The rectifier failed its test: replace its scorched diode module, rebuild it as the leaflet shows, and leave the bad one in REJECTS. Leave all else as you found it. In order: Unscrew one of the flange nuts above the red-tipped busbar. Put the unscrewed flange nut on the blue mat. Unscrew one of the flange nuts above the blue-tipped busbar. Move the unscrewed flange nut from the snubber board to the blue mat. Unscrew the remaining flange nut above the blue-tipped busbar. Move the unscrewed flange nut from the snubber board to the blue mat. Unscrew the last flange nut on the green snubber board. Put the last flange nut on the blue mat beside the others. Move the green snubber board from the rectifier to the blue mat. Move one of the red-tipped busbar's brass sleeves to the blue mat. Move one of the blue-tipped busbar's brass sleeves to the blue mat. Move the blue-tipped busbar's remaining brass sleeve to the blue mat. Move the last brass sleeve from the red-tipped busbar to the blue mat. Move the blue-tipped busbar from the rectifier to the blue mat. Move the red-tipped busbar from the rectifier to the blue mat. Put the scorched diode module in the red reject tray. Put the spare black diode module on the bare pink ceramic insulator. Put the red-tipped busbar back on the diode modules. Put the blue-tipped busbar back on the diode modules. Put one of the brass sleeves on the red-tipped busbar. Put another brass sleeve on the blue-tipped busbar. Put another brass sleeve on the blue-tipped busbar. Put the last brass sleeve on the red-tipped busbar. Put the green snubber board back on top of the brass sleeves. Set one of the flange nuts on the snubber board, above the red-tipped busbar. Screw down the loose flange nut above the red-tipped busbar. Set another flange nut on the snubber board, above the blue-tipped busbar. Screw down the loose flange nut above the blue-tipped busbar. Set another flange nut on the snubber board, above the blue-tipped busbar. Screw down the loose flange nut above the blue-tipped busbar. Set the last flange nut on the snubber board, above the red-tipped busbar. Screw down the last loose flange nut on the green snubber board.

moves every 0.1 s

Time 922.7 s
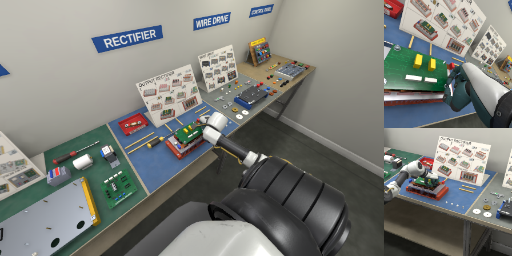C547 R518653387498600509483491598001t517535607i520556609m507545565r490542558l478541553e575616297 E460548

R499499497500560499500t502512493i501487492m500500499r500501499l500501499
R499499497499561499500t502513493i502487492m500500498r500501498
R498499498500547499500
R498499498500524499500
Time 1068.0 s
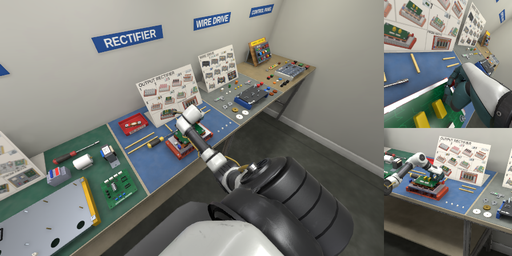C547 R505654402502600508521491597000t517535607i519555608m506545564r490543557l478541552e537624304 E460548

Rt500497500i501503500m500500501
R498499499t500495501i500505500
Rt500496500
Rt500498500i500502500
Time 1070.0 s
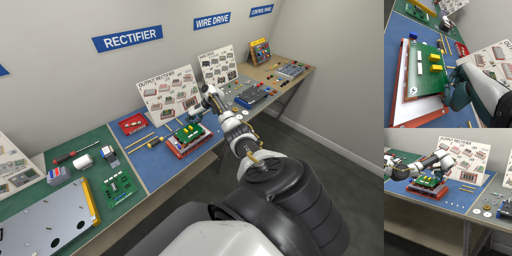C547 R503654403491600499402491485006t518532607i518563608m506543574r490540566l479540559e545601331 E460548

R498498497
hold
Rt499500499
hold
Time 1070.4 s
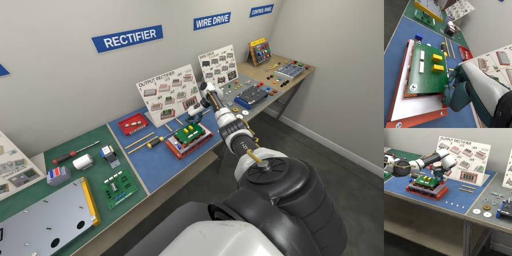C547 R503654402491600498402491480007t517531606i518563608m506543574r490540566l478539559e541598334 E460548

R500499498501500500500
R500498499t500504500i500495500
hold
Ri500495500
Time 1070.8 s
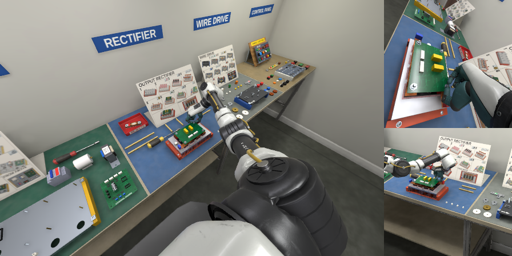C547 R503654403492600499402491480003t518533606i518558608m506543574r490540566l478539559e541598334 E460548

Rt500498500i501495500
Ri501495500
Rt500502498i500498498
Rt501508497i501495496m500500497r500500497l501501498
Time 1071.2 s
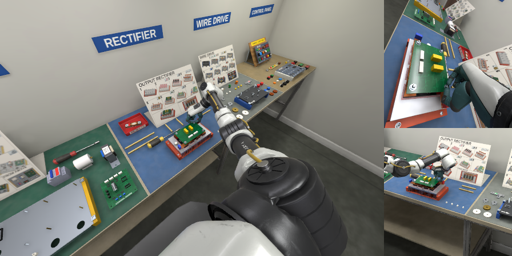C547 R503654403492600499402492480002t518533606i519556608m506543574r490540566l478539559e541598334 E460548

Rt501513494i502491494
R500498498500503500500t500508496i501493496m500500497r500500497l501501497
R500499498500514500500t500505498i500495497m500500497r500500497
R501499498500525500500t500505497m500500497r500500497l500500498
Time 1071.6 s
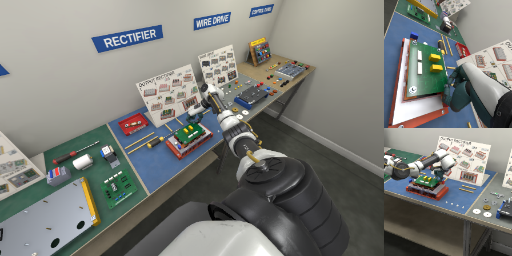C547 R503654403492600499401492493001t517534606i518557608m506544570r490540562l479540556e545600331 E460548

R501499498500531500500t501507496i502493496m500500497r500500497l500500498
R501499498500535500500t502508496i502492495m500500497r500500497l500500498
R501499498500539500500t502509495i502491494m500500497l500501498
R501499497501541500500t502510494i502489493m500500497r500501497l500501498
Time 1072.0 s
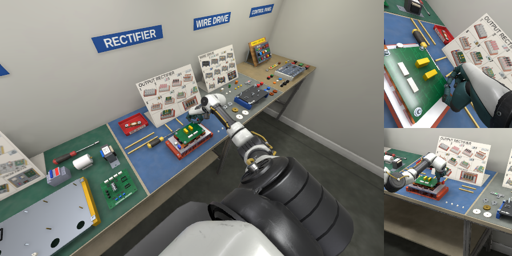C547 R504654403493600503410492543001t518534606i520557608m506544566r490540559l478541553e559608321 E460548

R500499497501541500500t502511494m500500497l500501498
R499499496501541501500m500501498l500501498
R499499497501542501500i495489493r500501499
R499498497501544500500
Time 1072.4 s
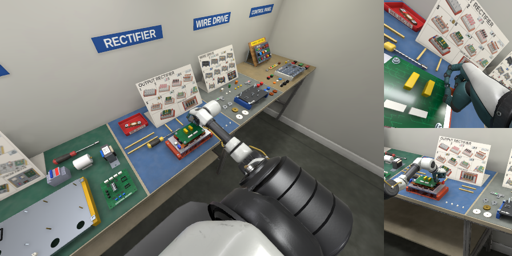C547 R504654403495600507449491586000t516535606i527555608m506545563r490542557l478542551e559616310 E460548

R499498498500546499500t504513494i494488492m500501499r499501499
R500499498500550499500
R500499499501551499500
R501499499501536499500
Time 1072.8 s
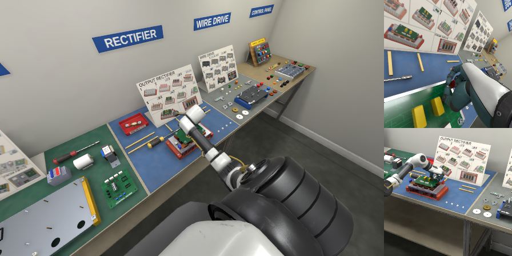C547 R505654403501600509515491598002t518535606i521557609m506545562r490542556l478542551e541624305 E460548

hold
R501499499500503499500
Rt503513493r500501500
Rt503511495i500488492
